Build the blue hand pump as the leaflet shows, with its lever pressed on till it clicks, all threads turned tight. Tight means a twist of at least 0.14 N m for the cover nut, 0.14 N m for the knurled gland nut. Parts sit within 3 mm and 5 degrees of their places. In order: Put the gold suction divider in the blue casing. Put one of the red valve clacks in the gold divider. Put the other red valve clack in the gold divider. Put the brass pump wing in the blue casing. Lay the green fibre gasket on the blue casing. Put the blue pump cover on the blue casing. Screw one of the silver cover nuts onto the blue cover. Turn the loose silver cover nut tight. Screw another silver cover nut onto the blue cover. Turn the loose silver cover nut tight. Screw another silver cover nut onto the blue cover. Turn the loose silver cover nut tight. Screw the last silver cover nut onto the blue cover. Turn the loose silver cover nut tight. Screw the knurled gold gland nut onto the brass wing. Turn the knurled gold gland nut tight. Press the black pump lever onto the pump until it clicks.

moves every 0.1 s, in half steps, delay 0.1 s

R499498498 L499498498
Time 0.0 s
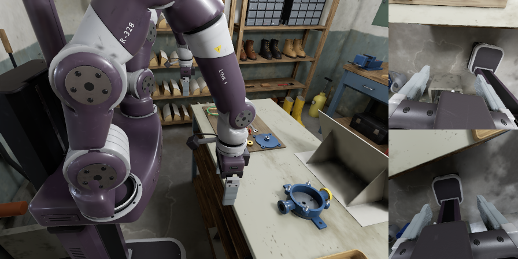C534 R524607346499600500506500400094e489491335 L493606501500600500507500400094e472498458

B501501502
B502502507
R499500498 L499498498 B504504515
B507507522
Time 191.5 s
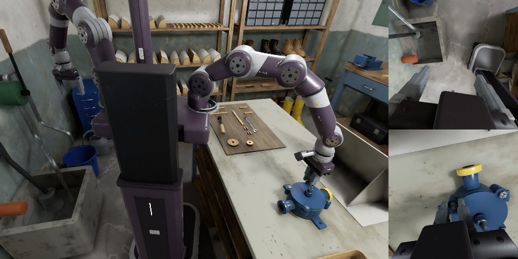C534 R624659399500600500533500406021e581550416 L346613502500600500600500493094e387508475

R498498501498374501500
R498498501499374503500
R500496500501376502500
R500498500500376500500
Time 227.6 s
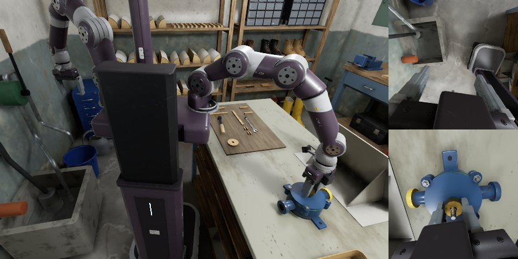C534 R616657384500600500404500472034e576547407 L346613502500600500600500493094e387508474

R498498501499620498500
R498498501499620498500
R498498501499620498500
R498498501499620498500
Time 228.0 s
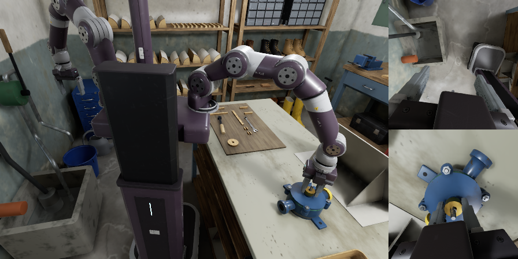C534 R616657384499600500417499555034e576548407 L346613502500600500600500493094e387508474

R498498501499622498500
R498498501499620498500
R498498501499620498500
R498498501499612498500
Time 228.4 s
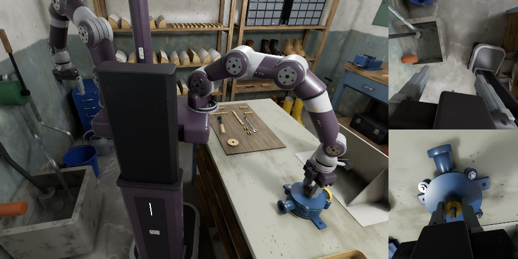C534 R616657384499600501489499599034e576548407 L346613502500600500600500493094e387508474

R498498501497572499500
R498498501497528499500
hold
hold
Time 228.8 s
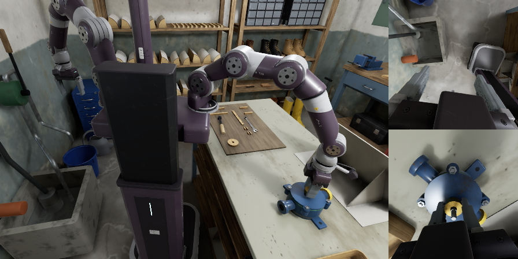C534 R616657384500600501531499595034e576548407 L346613502500600500600500493094e387508475

R498498501497490499510
R498498501497478499508
R498498501498464501500
R501498502500448500500
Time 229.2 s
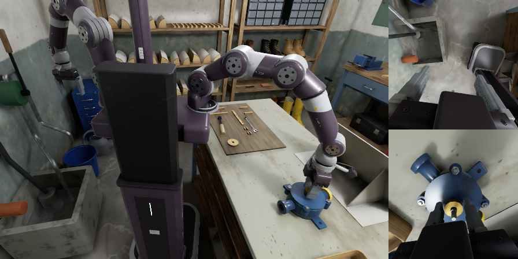C534 R616657384500600500522500598042e576548407 L346613502500600500600500493094e387508475

R501498502500418500500
R500498500500392500500
R498498501498378501500
R498498501498376501500
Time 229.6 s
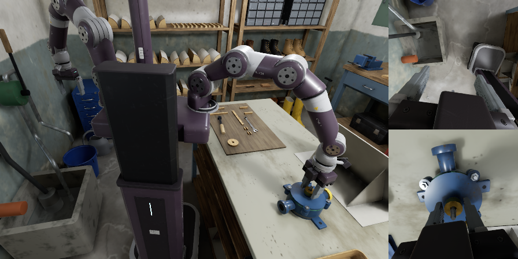C534 R616657384500600500459500591042e576548407 L346613502500600500600500493094e387508475

R498498501500376500500
R500500500500376500500
R500500500500374500500
R499500503499374503500
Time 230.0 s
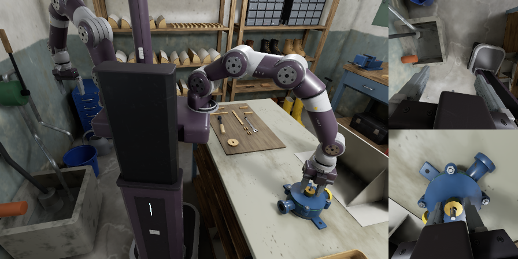C534 R616657384500600500403500525042e576547407 L346613502500600500600500493094e387508475

R499498503499376503500
R499498503500376500500
R500498500500376500500
R498498501498376501500
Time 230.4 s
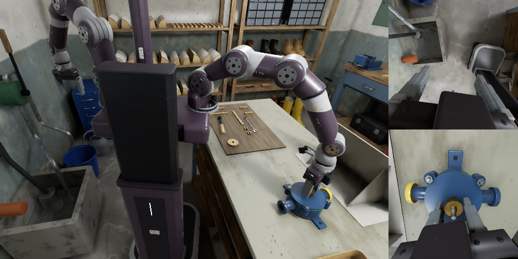C534 R616657384500600500421500439042e576547407 L346613502500600500600500493094e387508474

R498498501498376501500
R498498501500376500500
R498498501501376502500
R499498503499376503500
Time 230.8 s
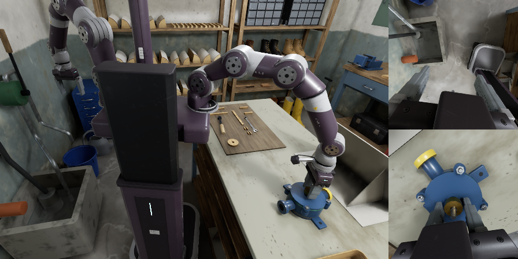C534 R616657384501600501498501400042e576547407 L346613502500600500600500493094e387508474

R501498502498376501500
R500498500498376501500
R498498501500376500500
R498498501500376500500
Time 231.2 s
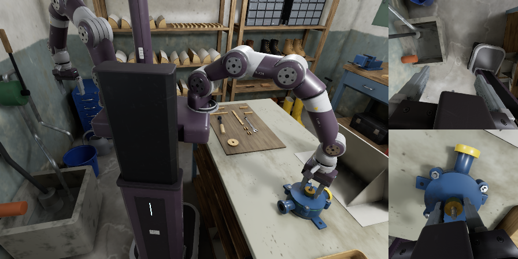C534 R616657384500600500577500436042e576548407 L346613502500600500600500493094e387508474

R498498501500376500500
R498498501498384501500
R499500503498426501500
R501500502500472500500
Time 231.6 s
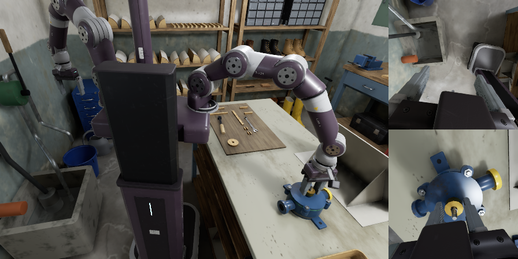C534 R616657384500600500599500515042e576548407 L346613502500600500600500493094e387508475

hold
hold
R498498501500500500488
hold
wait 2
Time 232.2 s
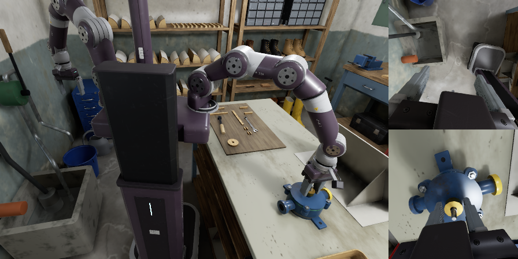C534 R616657384499600501598500521042e576548407 L346613502500600500600500493094e387508474

hold
hold
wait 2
R498498501500508500494
R498498501499548498500
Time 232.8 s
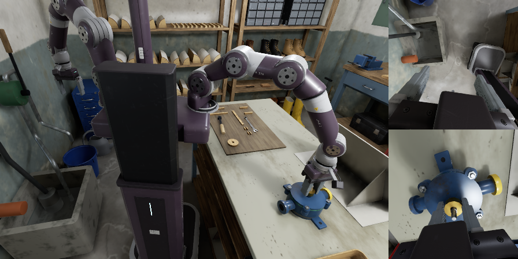C534 R616657384500600501598500520034e576548407 L346613502500600500600500493094e387508474

R498498501499592498500
R498498501499616498500
R498498501499620498500
R498498501499620498500
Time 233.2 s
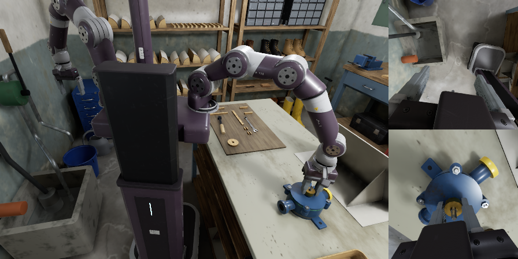C534 R616657384500600500594501466034e576548407 L346613502500600500600500493094e387508474

R498498501499620498500
R498498501499622498500
R498498501499622498500
R498498501499620498500
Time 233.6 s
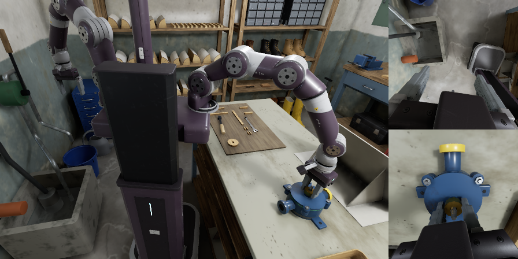C534 R616657384499600501534501406034e576548407 L346613502500600500600500493094e387508474

R498498501499620498500
R498498501499620498500
R498498501499620498500
R498498501499620498500
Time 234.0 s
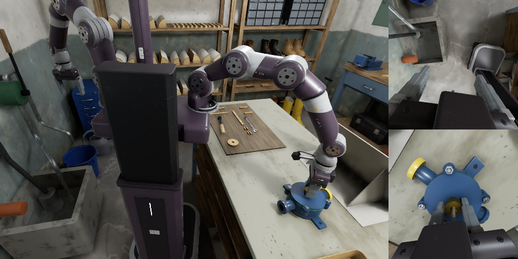C534 R616657384500600501450500413034e576548407 L346613502500600500600500493094e387508474

R498498501499620498500
R498498501499620498500
R498498501499622498500
R498498501499622498500
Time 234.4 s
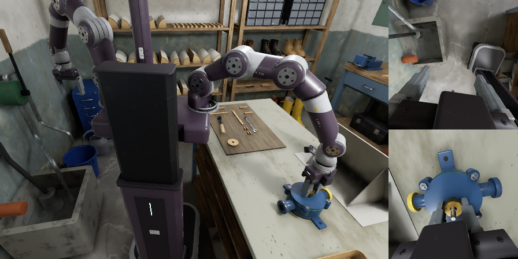C534 R616657384500600501402500482034e576548407 L346613502500600500600500493094e387508474

R498498501499620498500
R498498501499620498500
R498498501499620498500
R498498501499620498500
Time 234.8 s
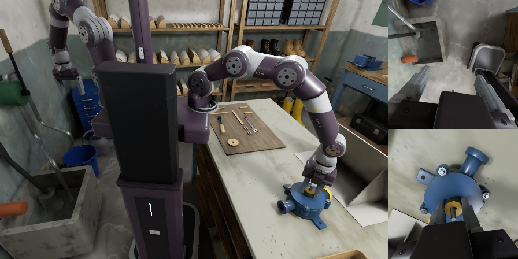C534 R616657384500600501423499564034e576548407 L346613502500600500600500493094e387508474

R498498501497620499500
R498498501497622499500
R498498501499612498500
R498498501499572498500
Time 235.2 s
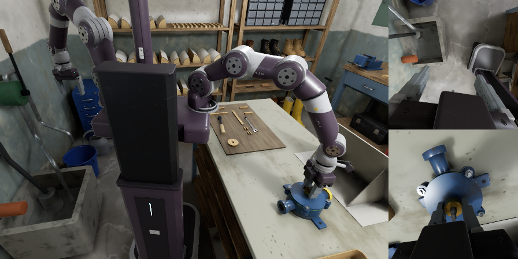C534 R616657384500600501500499600034e576548407 L346613502500600500600500493094e387508474

R498498501497528499500
hold
hold
R498498501498484501510
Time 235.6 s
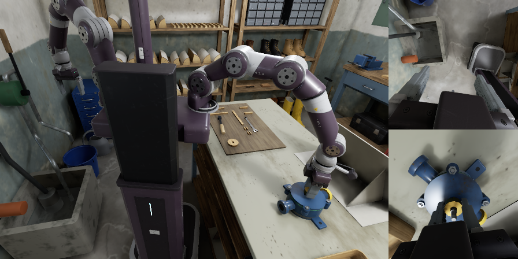C534 R616657384500600501531499595034e576548407 L346613502500600500600500493094e387508475

R498498501498466501508
R498498501498444501500
R500498500500424500500
R501498502500402500500
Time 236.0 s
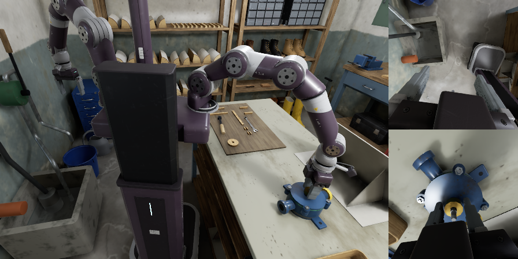C534 R616657384499600500509500600042e576548407 L346613502500600500600500493094e387508475

R500498500500386500500
R498498501498378501500
R498498501498376501500
R499498503500374500500
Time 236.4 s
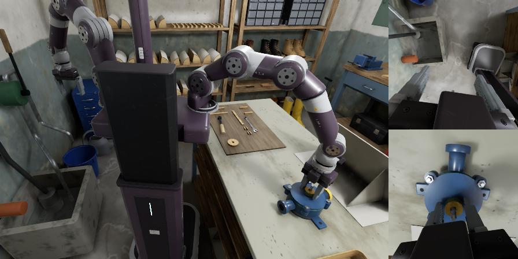C534 R616657384500600500437500577042e576548407 L346613502500600500600500493094e387508475

R499498503500376500500
R498498501500376500500
R500498500499376503500
R500498500499376503500
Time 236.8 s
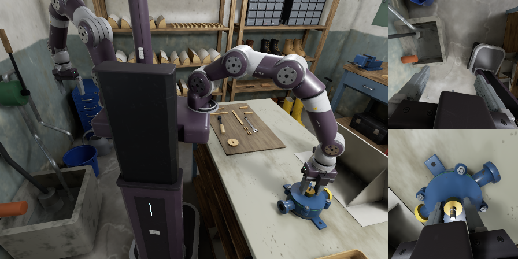C534 R616657384500600500400500509042e576548407 L346613502500600500600500493094e387508474

R499498503500376500500
R498500501500376500500
R498498501498384501500
R498498501498426501500
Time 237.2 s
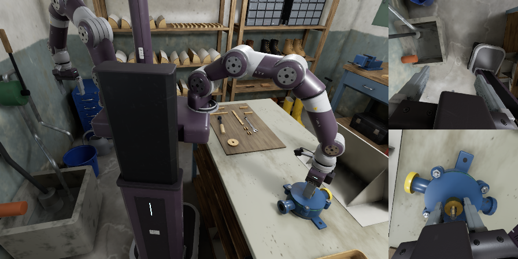C534 R616657384501600500439500420042e576548407 L346613502500600500600500493094e387508474

R499498503500470500500
hold
hold
R500498500500502500488
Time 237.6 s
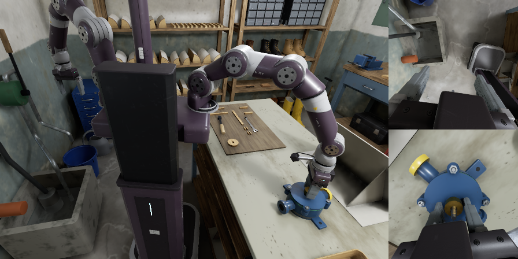C534 R616657384501600500469500405042e576548407 L346613502500600500600500493094e387508474

hold
hold
hold
R500498500500508500494
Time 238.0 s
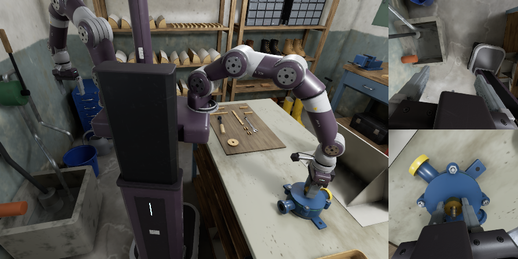C534 R616657384500600500469500405034e576548407 L346613502500600500600500493094e387508474

R500498500500550500500
R500498500500596500500
R500498500500620500500
R500498500500624500500
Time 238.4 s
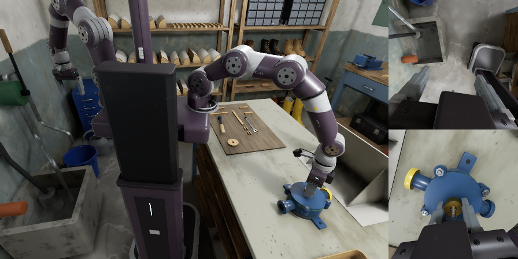C534 R616657384500600500438500421034e576548407 L346613502500600500600500493094e387508474

R500498500501624497500
R498498501501624497500
R498498501499624498500e505494497 Le500502500
R498498501499624498500
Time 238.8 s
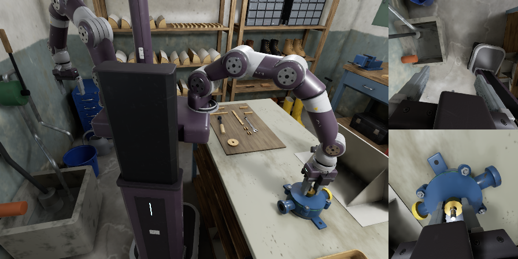C534 R616657384499600500401499510034e576548407 L346613502500600500600500493094e387508474

R498498501499624498500
R498498501499624498500
R498498501499624498500
R498498501498624497500
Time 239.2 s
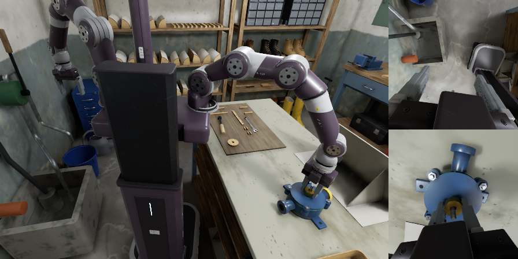C534 R616657384499600500446499584034e577548407 L346613502500600500600500493094e387509474

R498498501498624497500
R498498501499618498500
R498498501497578499500
R498498501498532501500
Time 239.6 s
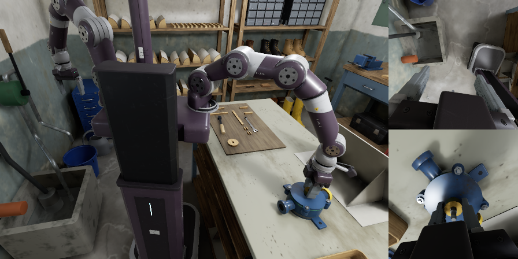C534 R616657384500600501525500597035e577548407 L346613502500600500600500493094e387508474

R500498500500508500500
hold
hold
R500498500499504498510
R501498502499504498508
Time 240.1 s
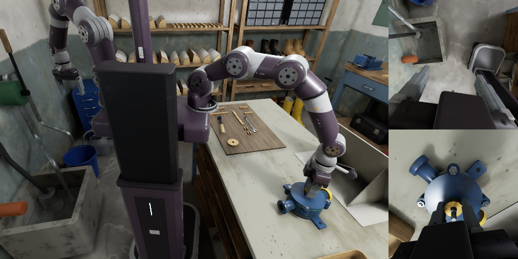C534 R616657384499600500530500595035e577548407 L346613502500600500600500493094e387509474

hold
hold
hold
hold
R498484501
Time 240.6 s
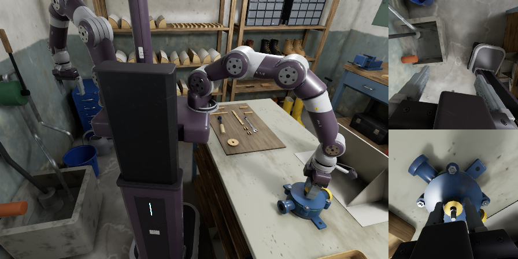C534 R616657384500600500532500595043e577547407 L346613502500600500600500493094e387509474

R498466501
R498452501
R498444504
R498432515501494502500
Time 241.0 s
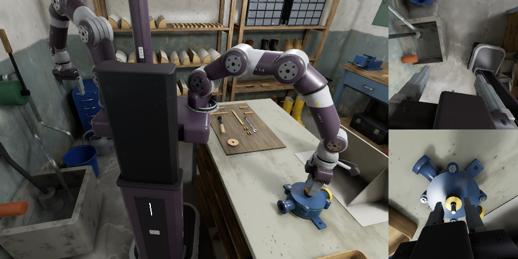C534 R616652384500600500532500595043e575543408 L346613502500600500600500493094e387508474

R497428534501488502500
R494454576500476500500
R489488616500466500500
R487508635501460502500
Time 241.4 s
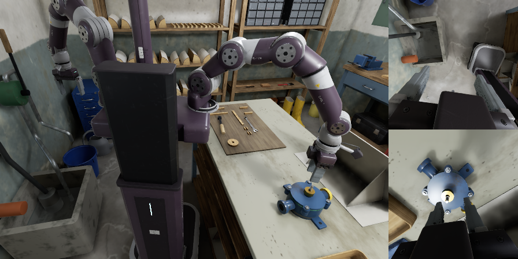C534 R615639391500600500523500597043e572532414 L346613502500600500600500493094e387508474

R489512639501458502500
R488514637501456502500
R487514638503456501500
R487516638503458501500
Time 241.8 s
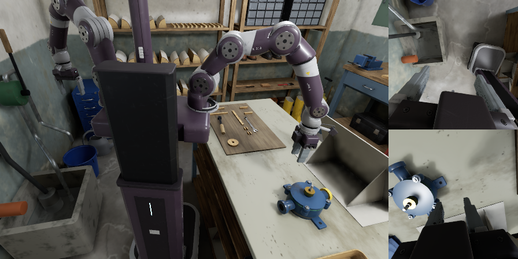C534 R613641416500600499498501600043e574528429 L346613503500600500600500493094e387508474

R487514638503458501500
R484516637503456501500
R483514636502456499500
R476516635502456499500
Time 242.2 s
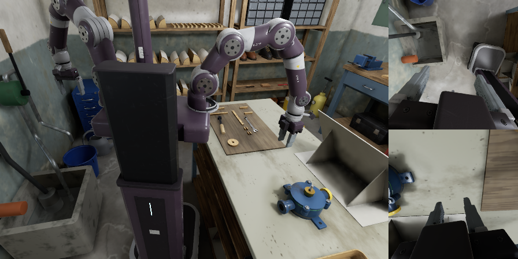C534 R610645447500600499464501593043e575527446 L346613503500600500600500493094e387508474

R467516636503456501500
R456516630503456501500
R447514627503456501500
R437514621503454501500
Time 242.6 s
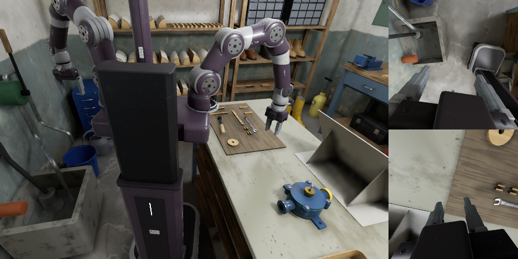C534 R605648471500600499440501580043e572529464 L346613503500600500600500493094e387508474

R428516617503454501500
R417516612503456501500
R409516605503458501500
R404514597503458501500
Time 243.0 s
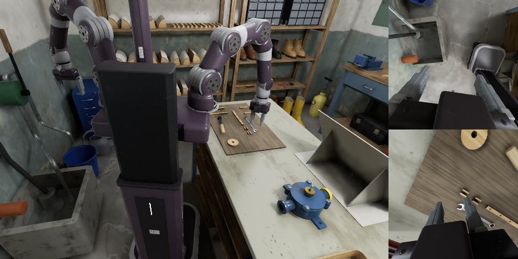C534 R589651498500600499415501553043e564531481 L346613503500600500600500493094e387508474

R399514592501458502500
R394514588502458503500
R393514587502460503500
R398516583503460501500
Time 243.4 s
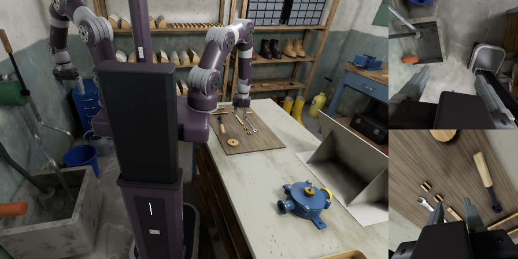C534 R569654517501600499403501526043e552533495 L346613503500600500600500493094e387508474

R406520577503464501500
R430530558502472503500
R454542536502482503500
R476548519
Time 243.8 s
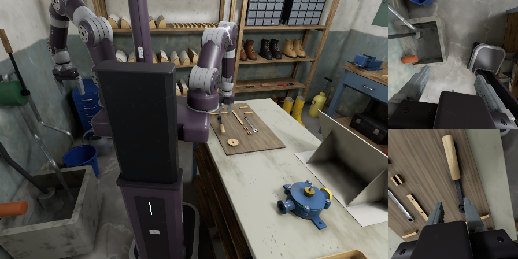C534 R550659533501600499400501502043e539538506 L346613503500600500600500493094e387508474

R490548506503496501500
R497530499
hold
hold
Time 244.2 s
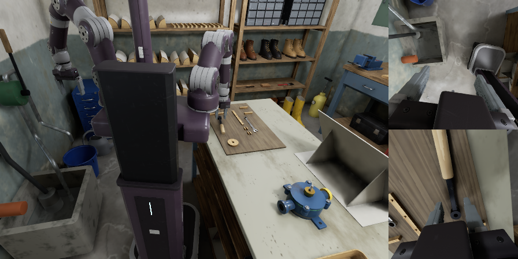C534 R547668535500600499400500497043e538546509 L346613503500600500600500493094e387508474

hold
hold
hold
R502500499
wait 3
R501506497500502500478
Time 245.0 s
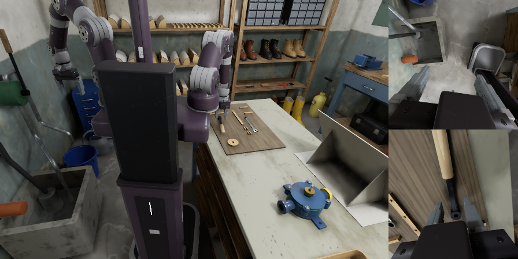C534 R547668535500600500400500497043e538546509 L346613503500600500600500493094e387508474

R502516496
R502528496
R502532499
R500522500
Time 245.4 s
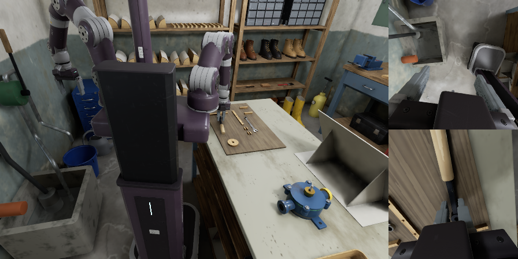C534 R547671535500600500400500498021e539549510 L346613503500600500600500493094e387508474

hold
hold
hold
R501498497
R501498497500500500479
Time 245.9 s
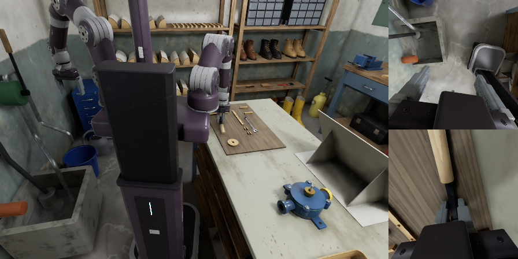C534 R547674535500600500400500498021e539552511 L346613503500600500600500493094e387508474

hold
hold
hold
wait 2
R502492499
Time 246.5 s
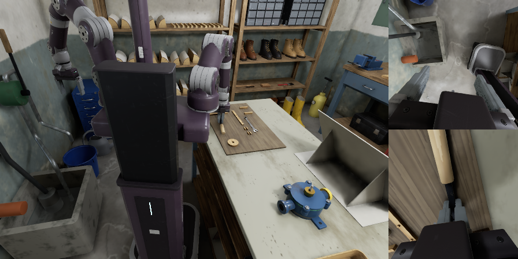C534 R547674535500600500400500498011e539552511 L346613503500600500600500493094e387508474

R502480499
R506456494500496500500
R517438485498488501500
R545438462498468501500
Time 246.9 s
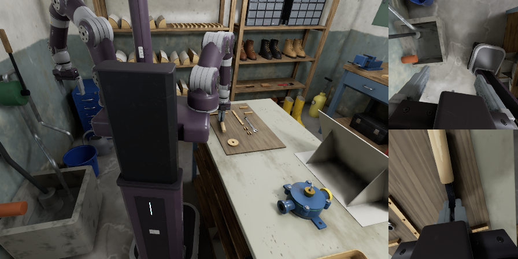C534 R548668534500600500400500496011e539548510 L346613503500600500600500493094e387508474

R573452436498448501500
R592466420498434501500
R601474415497428499500
R602478414496428498500
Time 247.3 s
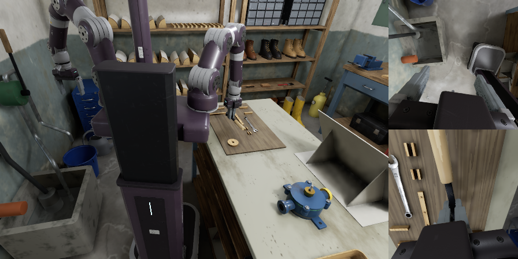C534 R563659522499600501409500458011e548538500 L346613503500600500600500493094e387508474

R603478411496428498500
R599476409497426499500
R595476405497424499500
R589476399498422497500
